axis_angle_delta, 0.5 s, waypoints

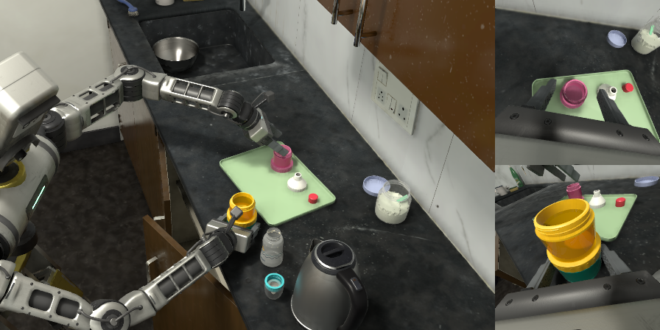R 538 219 24, 23 89 -39, 97 -25 0, 78. L 619 490 94, 68 20 -70, 28 -96 0, 77. Base. Camera 638 -936 1207, -6 76 -65, 99 11 4

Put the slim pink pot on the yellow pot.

right position: 0.0 0.0 0.0; rotation: 0.42 -0.70 -0.57 0.1; gripper: 6.9
left position: 1.3 0.4 -5.1; rotation: 0.12 0.38 0.91 0.4
base: 0.0 0.0 0.0
